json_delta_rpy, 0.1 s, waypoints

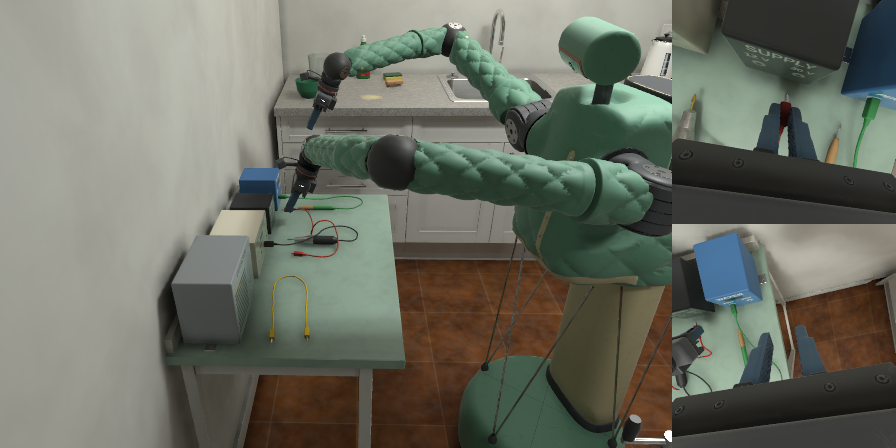R 690 -578 245, 42 -9 -90, -21 -98 0, 28. L 795 -349 62, 42 -6 -90, -15 -99 -1, 11. Camera 886 1072 816, -14 -85 -50, -98 17 -2

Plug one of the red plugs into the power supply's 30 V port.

{"right": {"position": {"x": 0.1, "y": -0.2, "z": -0.3}, "rotation": {"roll": 0.0, "pitch": 0.4, "yaw": 0.1}}, "left": {"position": {"x": 14.7, "y": -8.2, "z": -10.2}, "rotation": {"roll": -0.4, "pitch": -0.1, "yaw": -3.1}, "grip": 0.00}}
